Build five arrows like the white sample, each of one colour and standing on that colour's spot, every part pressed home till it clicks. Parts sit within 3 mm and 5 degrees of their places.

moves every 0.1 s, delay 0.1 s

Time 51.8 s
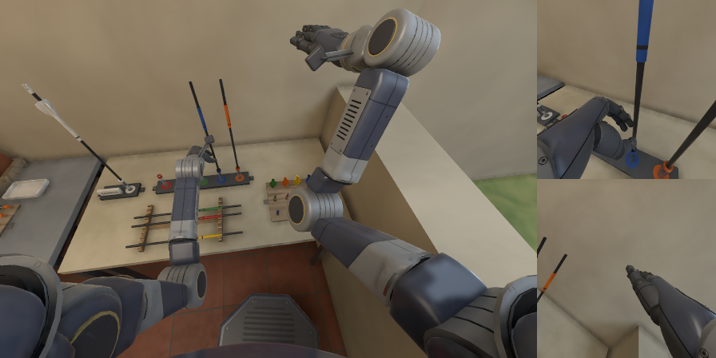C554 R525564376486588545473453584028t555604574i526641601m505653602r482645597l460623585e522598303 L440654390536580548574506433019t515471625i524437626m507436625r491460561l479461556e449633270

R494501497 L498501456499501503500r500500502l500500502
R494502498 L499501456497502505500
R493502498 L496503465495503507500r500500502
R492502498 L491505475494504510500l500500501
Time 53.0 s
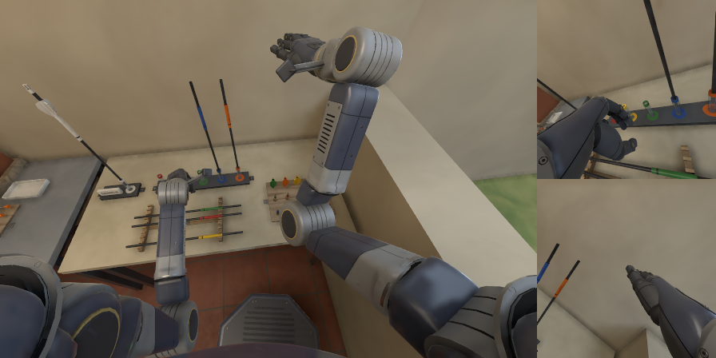C554 R514567375486588545474453584028t555604574i526641601m505653602r482645597l460623585e519602298 L424662361501598521555517418022t515472625i524435626m507435625r490460566l478461559e448636253

R492502498 L484508493492506515500
R493502498 L483508493491506515500
R493502497 L483508493491506515500
R493502497 L484508492492506515500
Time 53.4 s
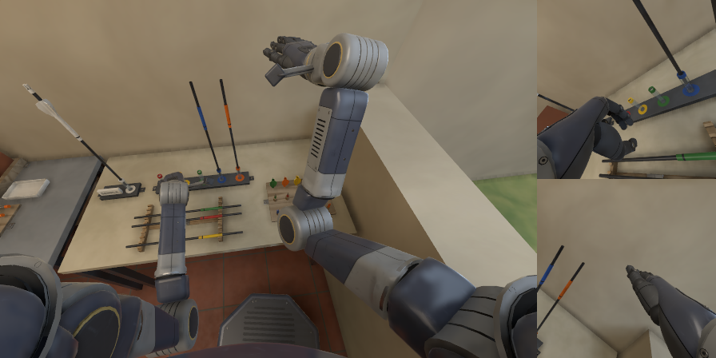C554 R510568375486588545474453584028t555604574i526641601m505653602r482645597l460623585e518604296 L416666358480598509543517411022t515472625i524435626m507435625r490460566l478461559e448636253

R494501498 L484508492492506515500
R495501498 L483508492492506515500
R495502498 L483509492491506515500
R495502498 L484509492491506515500
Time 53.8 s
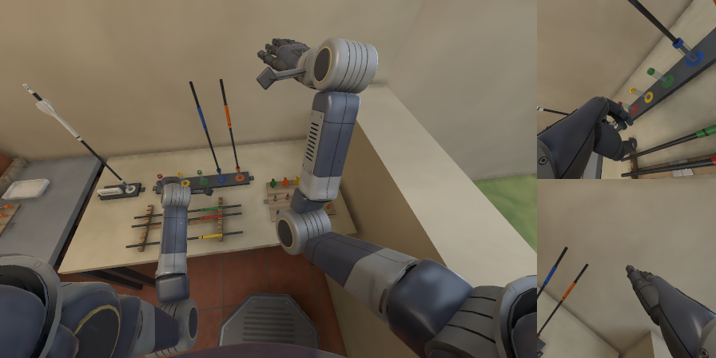C554 R507569374486588545474453584028t555604574i526641600m505653602r482645597l460623585e517604295 L407669354459591499531514406022t515472625i524435626m507435625r490460566l478461559e448636253

R496501498 L484509492492506515500
R497501498 L484509492492506514500
R497501498 L484509492492505514500
R497500498 L486511493493505513500
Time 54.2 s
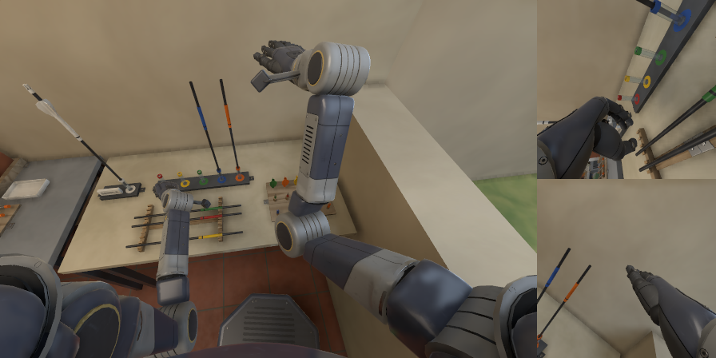C554 R504570374486588545474453584028t555604574i526641600m505653602r482645597l460623585e516605294 L398674350437577492519505402022t515472625i524435626m507435625r490460566l478461559e448636252

R498500498 L490517494495504509500
R499500498 L493523496497502506500
R499500498 L496523497499501504500
R499500499 L500518498
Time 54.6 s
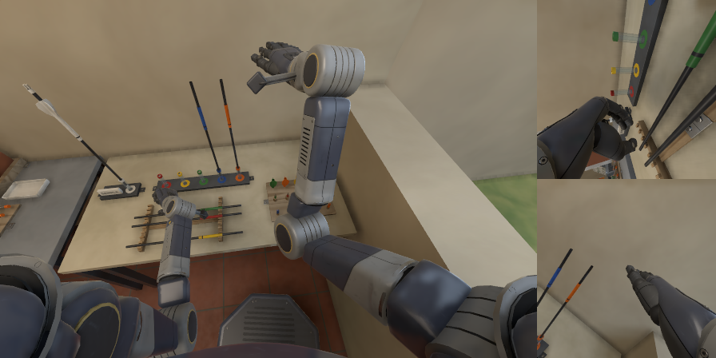C554 R503571373486588545474453584028t555604574i526641600m505653602r482645597l460623585e516606293 L393680349428568490514501401022t515472625i524435626m507435625r490460566l478461559e448636251

L501510499500500500500
hold
hold
hold
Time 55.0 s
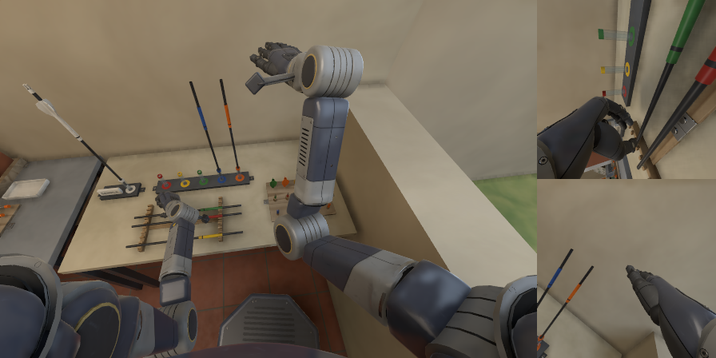C554 R502571373486588545474453584028t555604574i526641600m505653602r482645597l460623585e516606293 L393686348427567490514500401022t515472625i524435626m507435625r490460566l478461559e448636252

L501507499500501500500
L501515499
L501516499
L501513499
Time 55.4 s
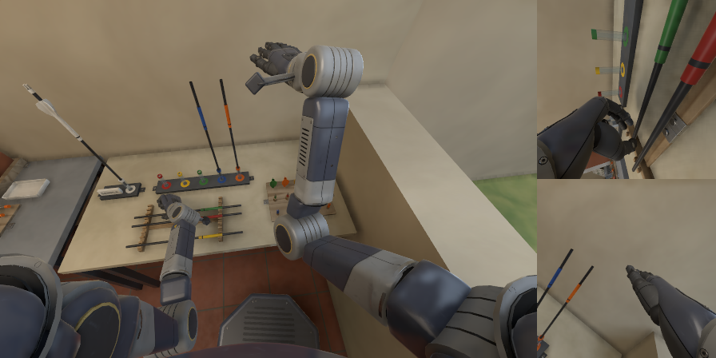C554 R502571374486588545474453584028t555604574i526641600m505653602r482645597l460623585e516606293 L393690348427567491513500401022t515472625i524435626m507435625r490460566l478461559e447636252

L501507499
hold
hold
Lt500495500i500506500m500504500
Lm500505500
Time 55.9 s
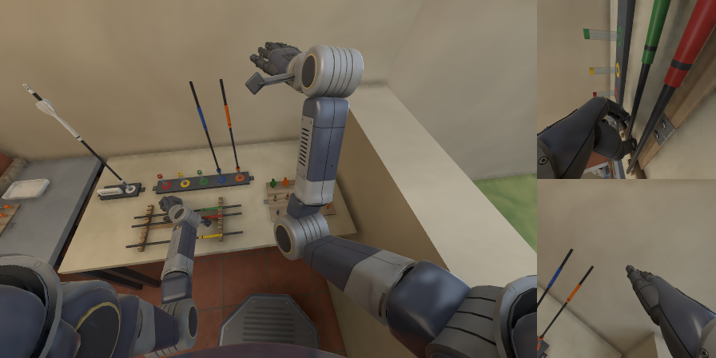C554 R502571373486588545474453584028t555604574i526641600m505653602r482645597l460623585e516606293 L393693348427567491513500401022t515472625i524435626m507435625r490460566l478461559e447636253

Lt500495500i500507500m500505500
Lt500495500i500507500m500505500
Lt500495500i500507500m500505500
Lt499495500i500507499m500505500
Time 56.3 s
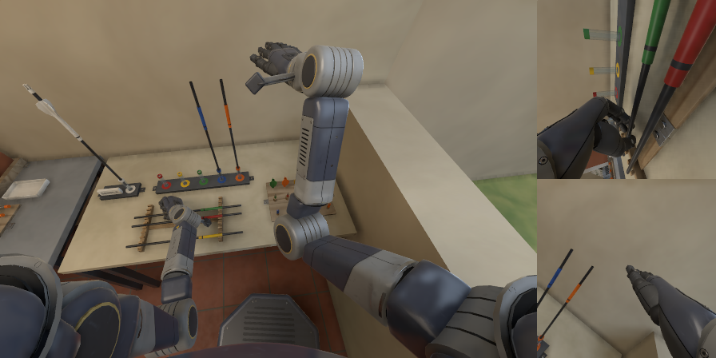C554 R502571374486588545474453584028t555604574i526641600m505653602r482645597l460623585e516606293 L393693348427567491513500401008t516465625i524444626m507441625r490460566l478461559e447636253

Lt499495500m500505500
Lt500500499i499502499m500506500
Lt500496498i499503499m500501499
Lt501490497i498505499m499503498r500500499l501500499
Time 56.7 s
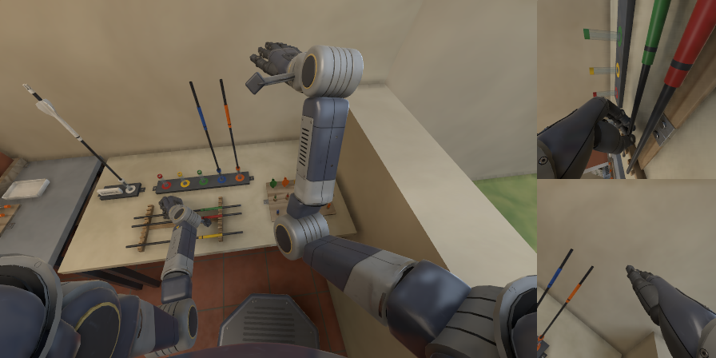C554 R502571373486588545474453584028t555604574i526641600m505653602r482645597l460623585e516606293 L393693348427567491513500401003t515465625i524447626m507446626r490460566l478461559e447636253

Lt501487496i499506498m499503497r500500497l501500497
hold
Lt501490497r500500497
Lt501490497r500500497l501499498
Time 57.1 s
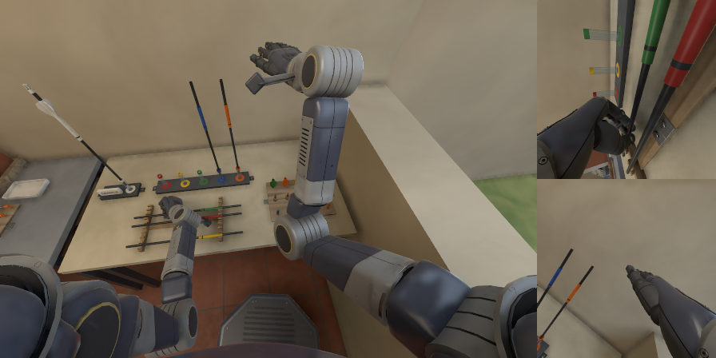C554 R502571373486588545474453584029t555604574i526641600m505653602r482645597l460623585e516606293 L393693348427567491513500401001t515463624i525448626m506445625r490460562l479460556e447636253

Li498506498m500504498l501499498
Lt500489497r500500497l500500498
Ri500500499 Lr500499497l500500498
Ll501502499
Lt501489496
Ri501504495
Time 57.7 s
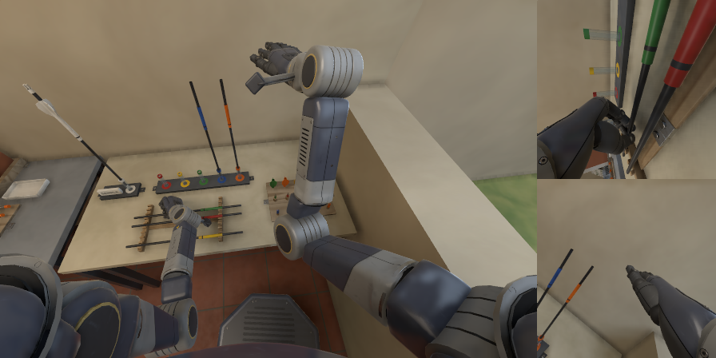C554 R502571373486588545474453584027t555604574i526639603m505653602r482645597l460623585e516606293 L393693348427567491513500401001t515463625i524447626m506445625r490459558l479461554e447636253

Ll501501501
hold
hold
Ri500503496
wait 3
L500489499
L501478499
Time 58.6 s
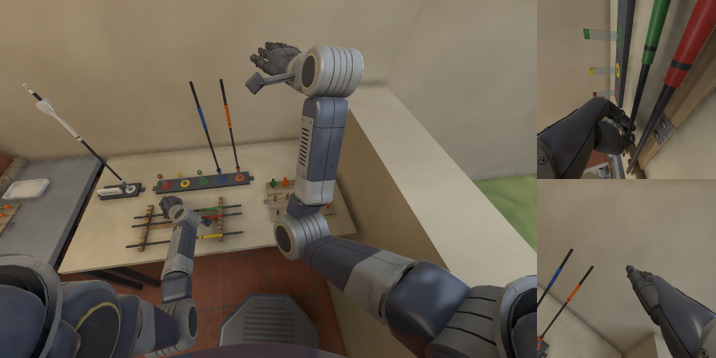C554 R502571373486588545474453584028t555604574i526640601m505653602r482645597l460623585e516606293 L393693348427567491513500401001t515463624i524447626m506445625r490459559l480462554e447636253

L503470500500500498500
L507467500501500495500
L511472501503499492500
L516479502503498488500
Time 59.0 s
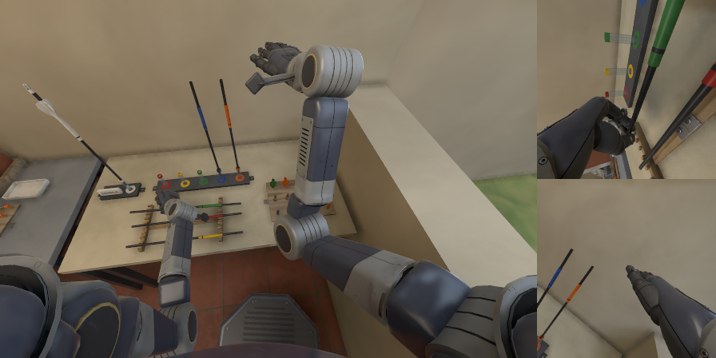C554 R502571373486588545474453584028t555604574i526640601m505653602r482645597l460623585e516606293 L394682349429570491513501401001t515463624i524448626m506445625r490459559l480462554e448636251

L520482503504498485500
L522482503505499483500
L523482503505499482500
R500499498 L523482503505498482500
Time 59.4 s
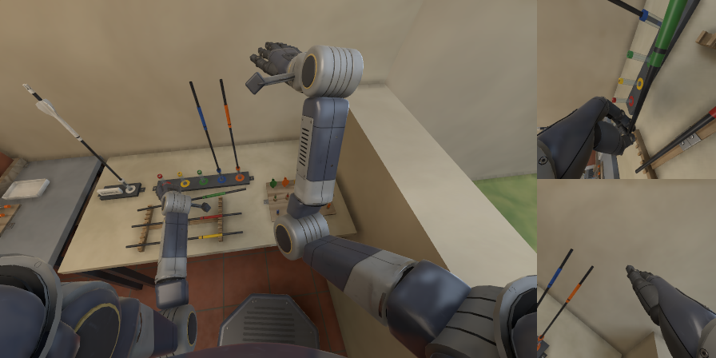C554 R502571374486588545474453584028t555604574i526640601m505653602r482645597l460623585e516606293 L403674350446584495515504401001t515463624i524448626m506445625r490459559l480462554e448636250

L522482503505498482500
L522482503505498482500
L522483503505498482500
L523483502505498482500
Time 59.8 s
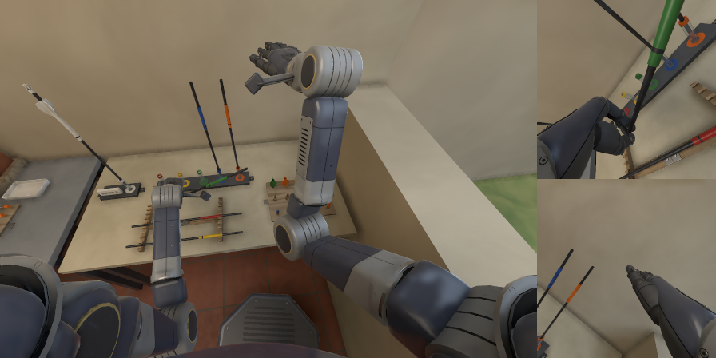C554 R502571373486588545474453584028t555604574i526641601m505653602r482645597l460623585e516606293 L414667352471596500519506402001t515463624i524448626m506445625r490459559l480462554e448636252

L523483502505498482500
L522483502505498482500
L522484503505498482500
L522484503505498482500
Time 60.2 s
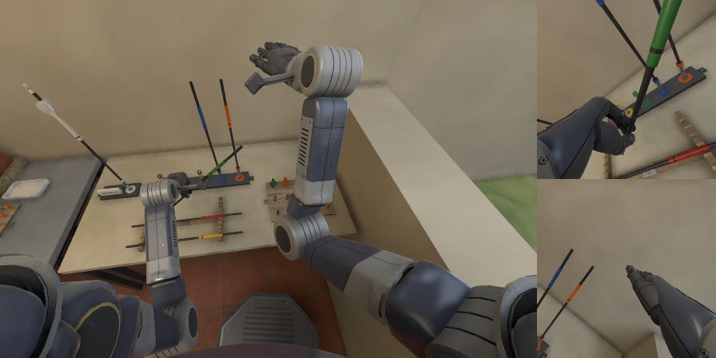C554 R502571373486588545474453584028t555604574i526641601m505653602r482645597l460623585e516606293 L425660354498600507524508403001t515463624i524448626m506445625r490459559l480462554e448636252

L523484503505498482500
L524484502505498482500
L528484503505498482500
L533485504505498482500
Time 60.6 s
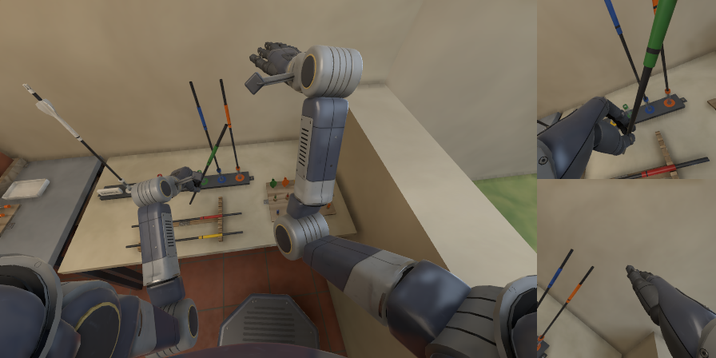C554 R502571373486588545474453584028t555604574i526641601m505653602r482645597l460623585e516606293 L436653355524596515529508405001t515463624i524448626m506445625r490459559l480462554e448636253

L541487506505499483500
L549489507505499485500
L552491507503499489500
L553493507502499492500
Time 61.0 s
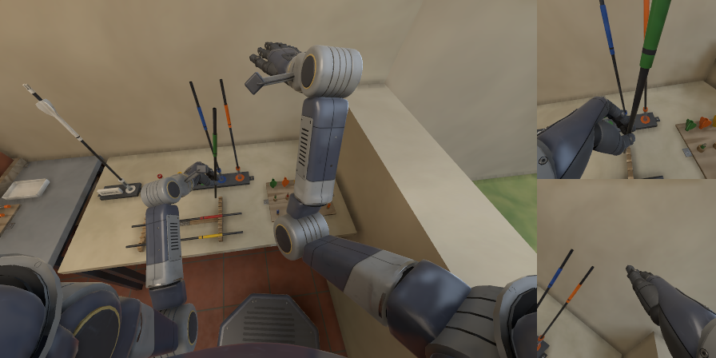C554 R502571373486588545474453584028t555604574i526641601m505653602r482645597l460623585e516606293 L454647359547585523533507406001t515463624i524448626m506445625r490459559l480462554e448636251

L554496508502499495500
L554499508501500497500
L554500508501500498500
L553500508
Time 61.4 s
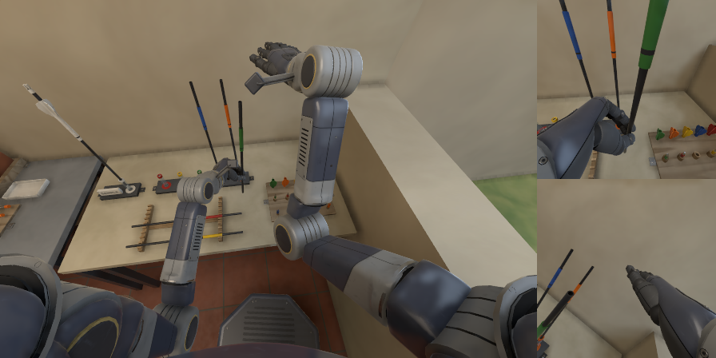C554 R502571373486588545474453584028t555604574i526641601m505653602r482645597l460623585e516606293 L478645362554580525534506406001t515463624i524448626m506445625r490459559l480462554e448636253

L551500507
L546500506
L534500505
L523500503
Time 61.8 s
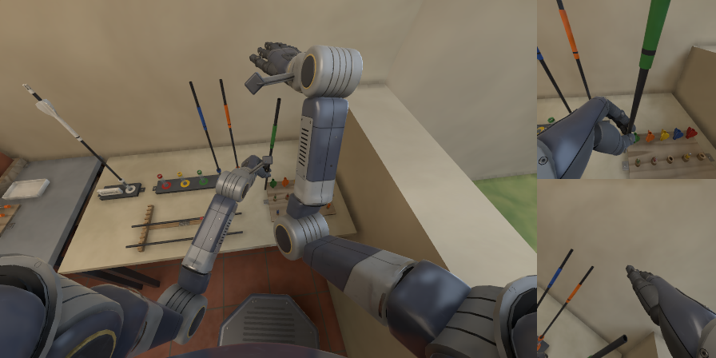C554 R502571373486588545474453584028t555604574i526641600m505653602r482645597l460623585e516606293 L502645366555580525535506406001t515463624i524448626m506445625r490459559l480462554e451634262

L511499501
L503499499
hold
hold
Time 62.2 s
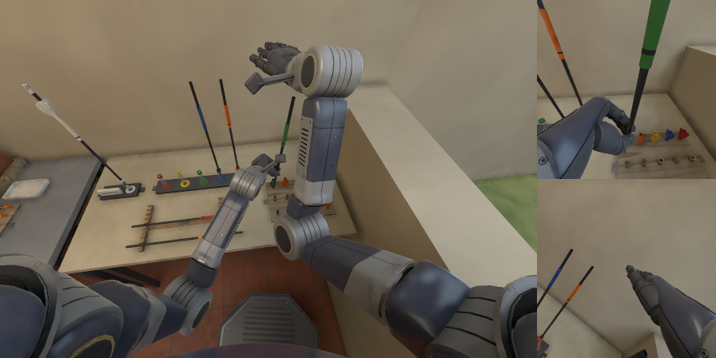C554 R502571373486588545474453584028t555604574i526641600m505653602r482645597l460623585e516606293 L506645367555580525535506406001t515463624i524448626m506445625r490459559l480462554e452634263

hold
hold
hold
L499500499
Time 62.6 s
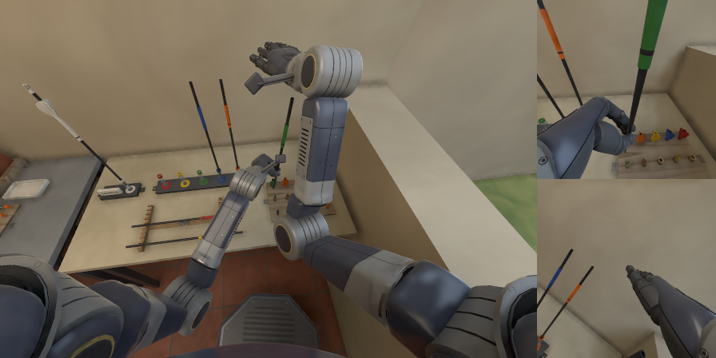C554 R502571373486588545474453584028t555604574i526641600m505653602r482645597l460623585e516606293 L506646367555580525535506406001t515463624i524448626m506445625r490459559l480462554e452634263

hold
hold
hold
R501509499 L500502501498500498500
R501519499 L500504504495500496500
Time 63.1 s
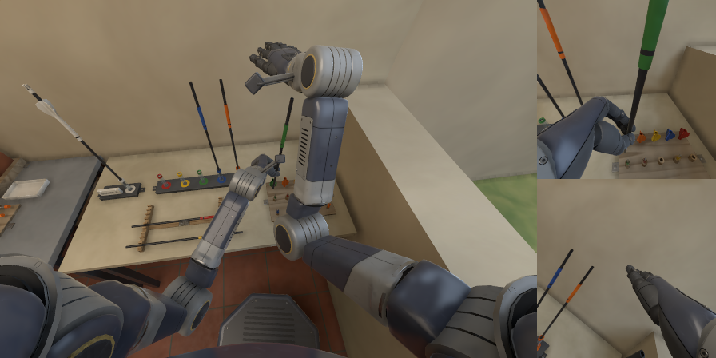C554 R502571373486588545474453584028t555604574i526641600m505653602r482645597l460623585e516606293 L506646367555580525535506406001t515463624i524448626m506445625r490459559l480462554e452634263

R500528499e505518484 L500506505494500496500
R500532499 L500507504494500496500
R500528499 L500508503496500497500
R501519498 L500509501498500498500
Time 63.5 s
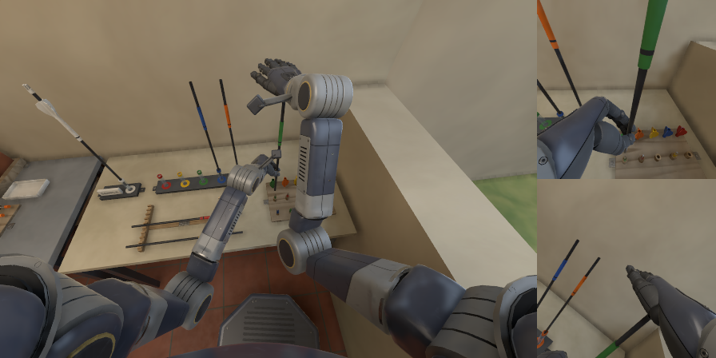C554 R502582373486588545474453584028t555604574i526641600m505653602r482645597l460623585e518613287 L506649369559578519535496406001t515463624i524448626m506445625r490459559l480462554e453634266

R501509498 L500506499
R500503499
hold
hold
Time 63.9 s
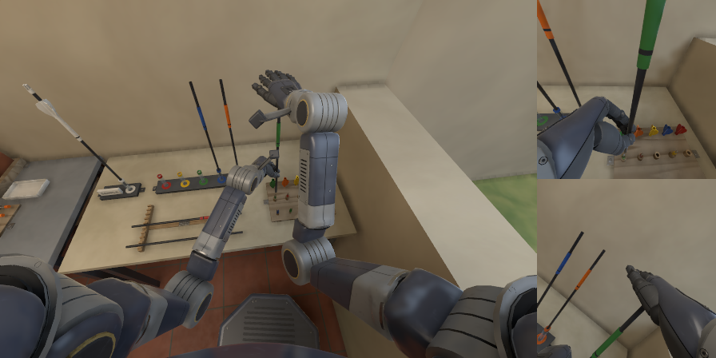C554 R502588374485588545474453584028t555604574i527641600m505653602r482645597l460623585e520617283 L506651369561577517535494406001t515463624i524448626m506445625r490459559l480462554e453634266

L500499502
R500499499499500499500 L501499503
L501499502501500501500
hold
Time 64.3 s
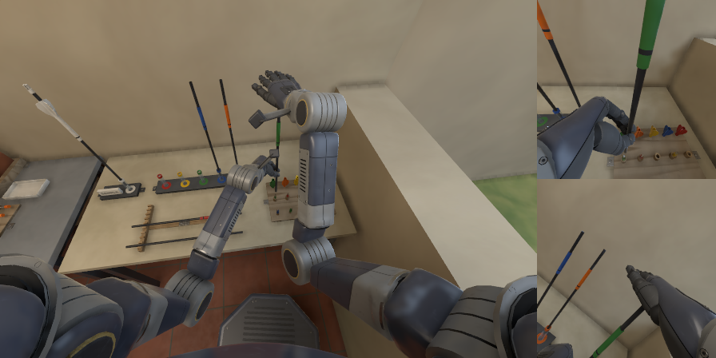C554 R502588374486588544473453584028t555604574i527641600m505653602r482645597l460623585e520617284 L506651370561577517535494406001t515463624i524448626m506445625r490459559l480462554e453633267

hold
hold
hold
R501506499501500501500 L499501495
R502511499 L499502491
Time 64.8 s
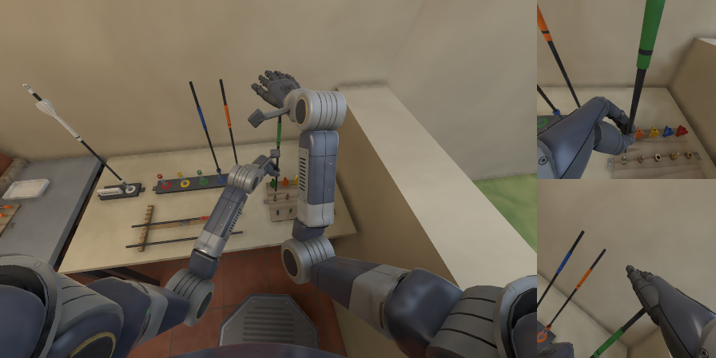C554 R502588374486589544473454584028t555604574i527641600m505653602r482645597l460623585e520616284 L506651370560578518535495406001t515463624i524448626m506445625r490459559l480462554e453633267

R501508498 L500501491
R500502498 L500501493
hold
Ri500500499 L500501498
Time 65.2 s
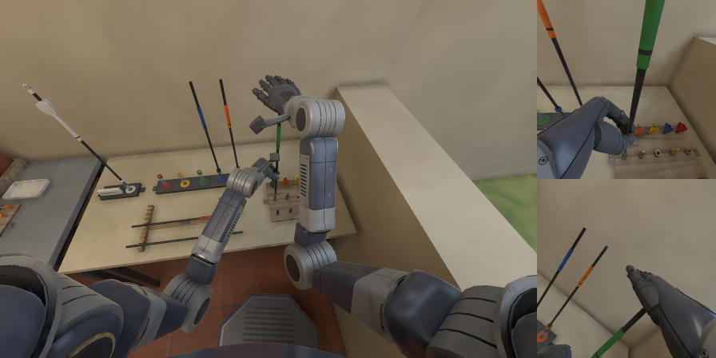C554 R502591374486588545474453584029t555604574i527641600m505653602r482645597l460623585e521619282 L506652367560578518535495406001t515463624i524448626m506445625r490459559l480462554e452634264

L501502499
R501499499 L501503499
Ri500504495 L500503499
L500503499
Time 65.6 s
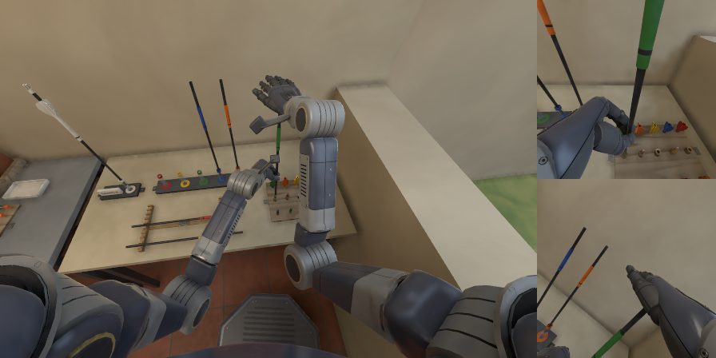C554 R502591374486588545474453584027t555604574i526639603m505653602r482645597l460623585e521619282 L506653367560578518535495406001t515463624i524448626m506445625r490459559l480462554e452634264

hold
hold
hold
R500508499 L500501499
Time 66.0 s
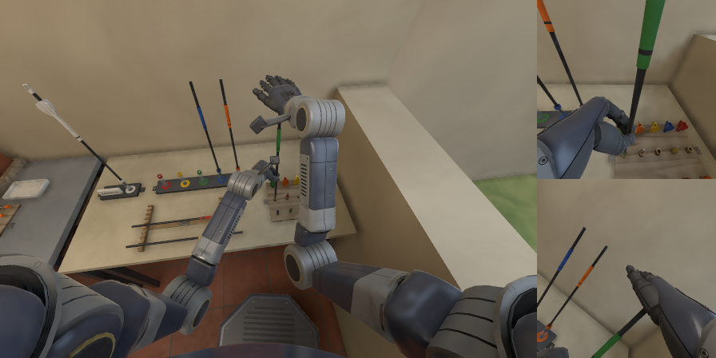C554 R503591374486588545474453584028t555604574i526640601m505653602r482645597l460623585e521619282 L506654367560578518535495406001t515463624i524448626m506445625r490459559l480462554e452634264

R500517499 L500503499
R499519500 L500504499
R499516501 L500504499
R500515502
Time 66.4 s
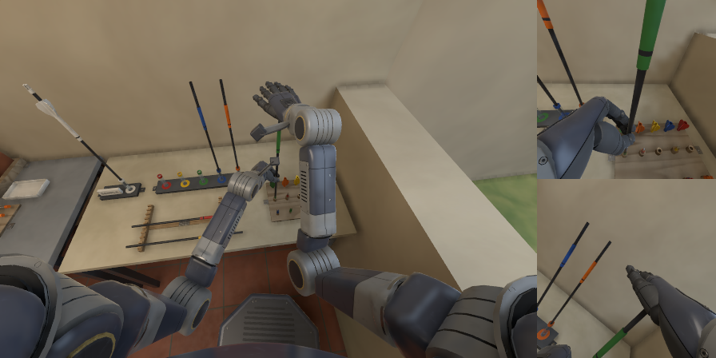C554 R502597374486588545474453584028t555604574i526640601m505653602r482645597l460623585e523622279 L506656367560578518535495406001t515463624i524448626m506445625r490459559l480462554e452634263

R500518503
R499523504
R499527505
R500528504
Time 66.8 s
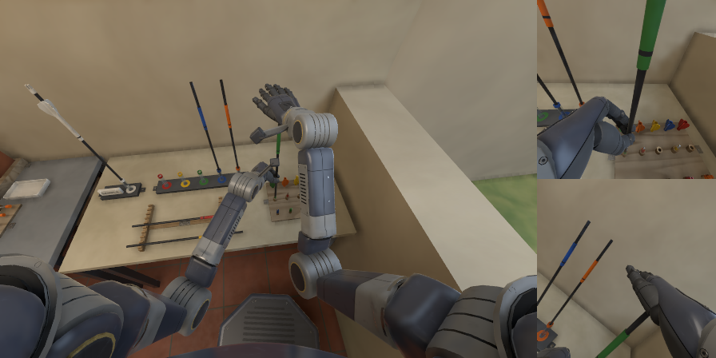C554 R502598376485587546474451583028t555604574i526640601m505653602r482645597l460623585e524622279 L506657368560578518535495406001t515462624i524448626m506445625r490459559l480462554e452634264

R501528504
R501528504
hold
R501525503
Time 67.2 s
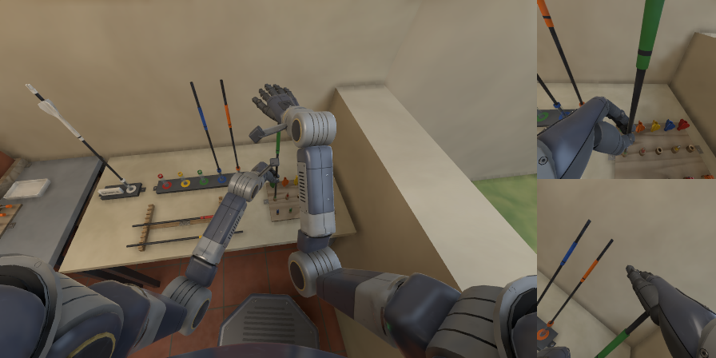C554 R502598376486588545473453584028t555604574i526641601m505653602r482645597l460623585e524622280 L506656368560578518535495406001t515462624i524448626m506444625r490459559l480462554e452634265

R501512503
R501495502
R500474501e490489511
R500455497e485479519 L500497499
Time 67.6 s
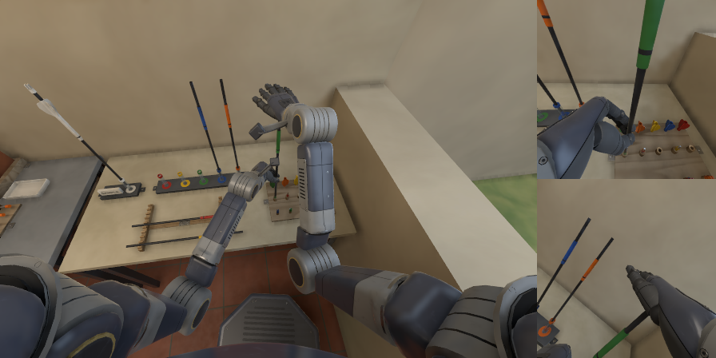C554 R502596375487589543473455585028t555604574i526641601m505653602r482645597l460623585e521619282 L506656367560578518535495406001t515462624i524448626m506445625r490459559l480462554e452634263

R501447493e485473524 L499488496
R501447494502500500500e487469525 L499478496
R501453496e489469523 L499469499
R502460498 L495465500500499500500
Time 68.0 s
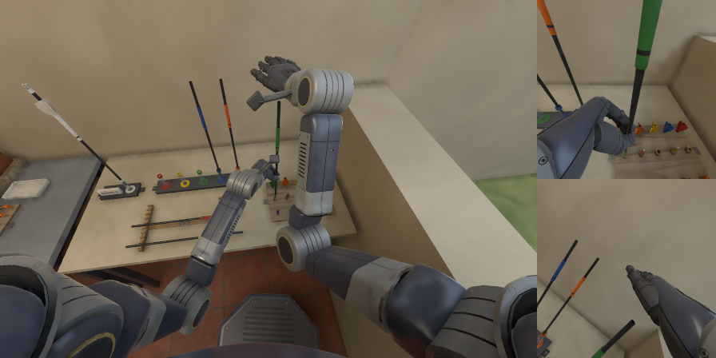C554 R502576374486588545473453584028t555604574i526641601m505653602r482645597l460623585e516609290 L506651367560578518535495406001t515462624i524448626m506445625r490459559l480462554e452634264

R501470498 L484471499499496500500
R501479498 L472478499499493500500
R500489498 L459485498500491501500
R500496498 L450490497500489501500
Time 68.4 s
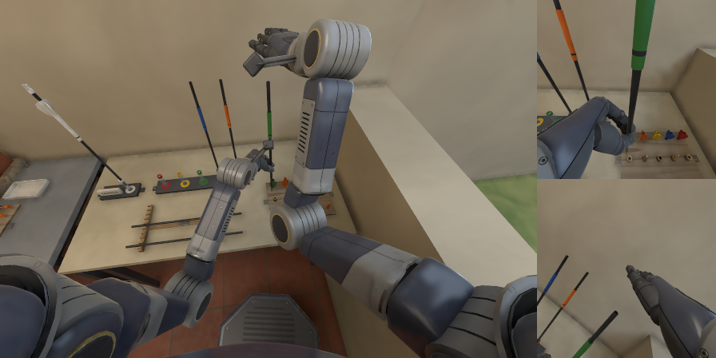C554 R502562374486588545473453584028t555604574i526641601m505653602r482645597l460623585e513599297 L496638367559578522542494409001t515462624i524448626m506445625r490459559l480462554e452634265

L447493497499488500500
L447493498499488501500
L447493498500488501500
L447493497500488501500
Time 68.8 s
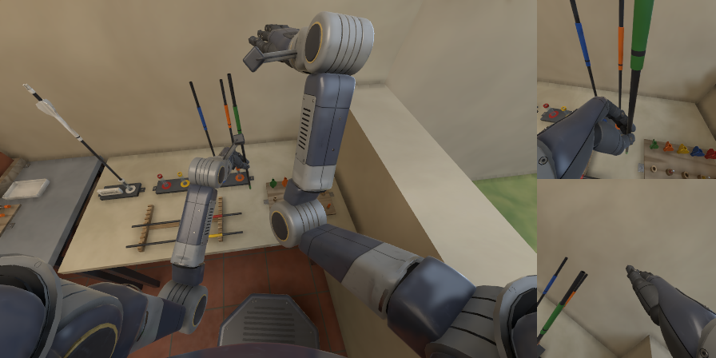C554 R502562374486588545473453584028t555604574i526641601m505653602r482645597l460623585e514599297 L476635367554579530556494417001t515462624i524448626m506445625r490459559l480462554e450634263

L447492497500487501500
L448492498499487501500
L448492499499488501500
L448492501500488501500
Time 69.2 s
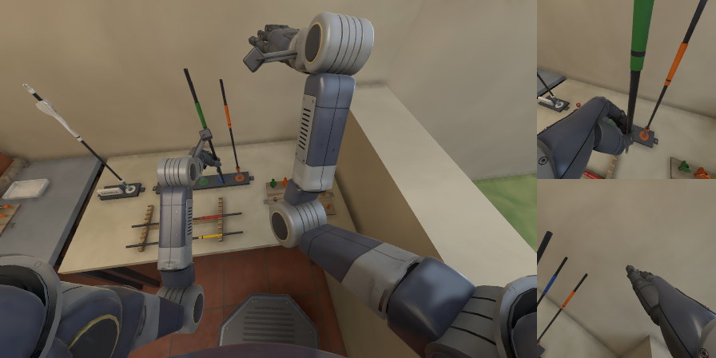C554 R502562374486588545473453584028t555604574i526641600m505653602r482645597l460623585e514599297 L449632367545580540572494431001t515462624i524448626m506445625r490459559l480462554e449634263

L450493508500489501500
L455494516500490501500
L467495528500493501500
L478497538500496501500
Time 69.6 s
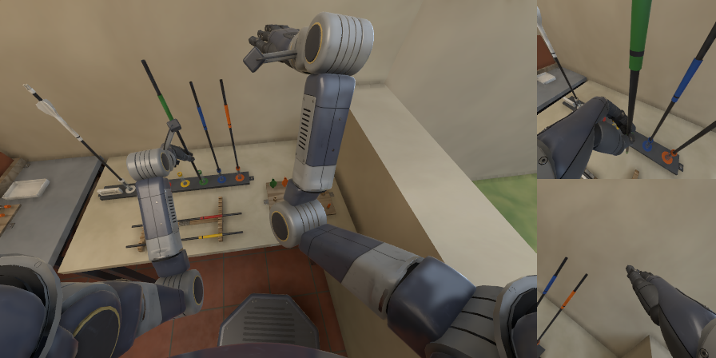C554 R503562374486588545473452584028t555604574i526641600m505653602r482645597l460623585e514599297 L429629371538580546581495442001t515462624i524448626m506445625r490459559l480462554e448633269

L488498540
L495499536500499500500
L499503525
L500507512
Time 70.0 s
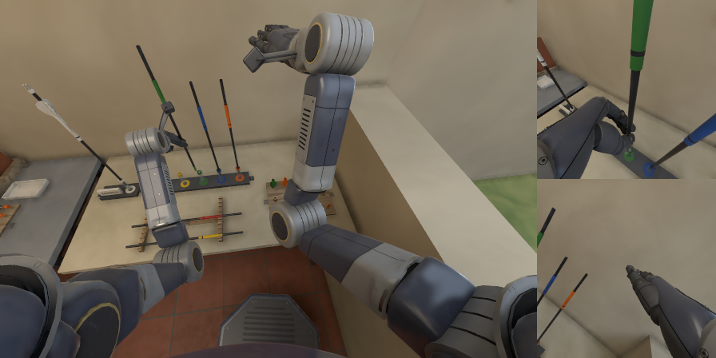C554 R503562374486588545473453584028t555604574i526641600m505653602r482645597l460623585e514599297 L422629389537580547583494445001t515462624i524448626m506445625r490459559l480462554e446626285

L501505504
hold
L502499499
hold
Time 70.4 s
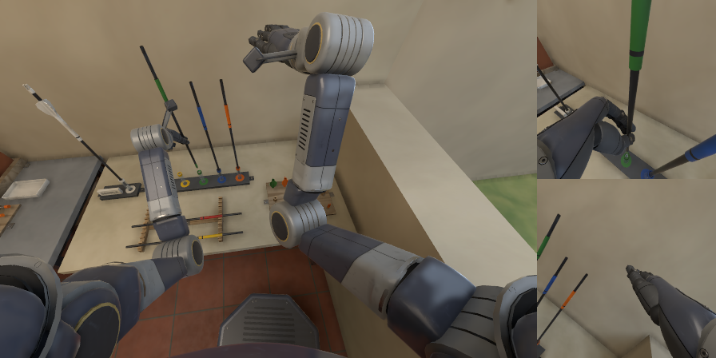C554 R502562373486588545473453584028t555604574i526641600m505653602r482645597l460623585e514599297 L422631391536580547583494445001t515462624i524448626m506445625r490459559l480462554e446626286

hold
hold
hold
L502499498
hold
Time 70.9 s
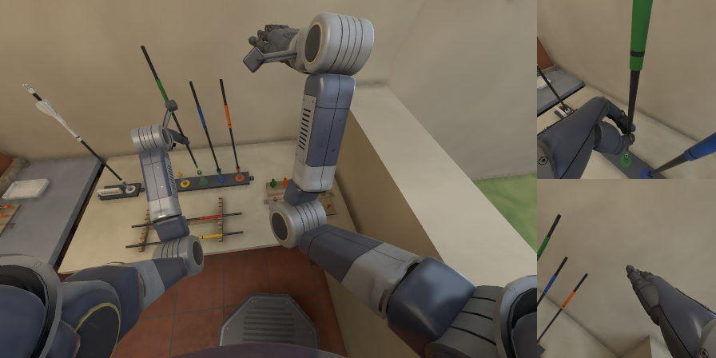C554 R502562374486588545473453584028t555604574i526641600m505653602r482645597l460623585e514599297 L422631391536580547583494445001t515462624i524448626m506445625r490459559l480462554e446626285

hold
hold
L501506499
L501513499499500500500
L501515499
